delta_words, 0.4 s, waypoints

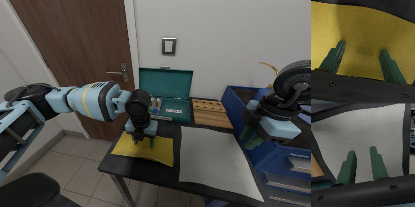R 292 291 201, 0 100 1, -20 1 -98, 24. L -50 395 263, 1 100 0, 98 -1 -20, 60. Base. Head 20 36. Camera 417, 0 58 81, 100 0 0

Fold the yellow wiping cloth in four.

R left 1 down 1 tipaway 0 L down 7 cw 1 B500500500
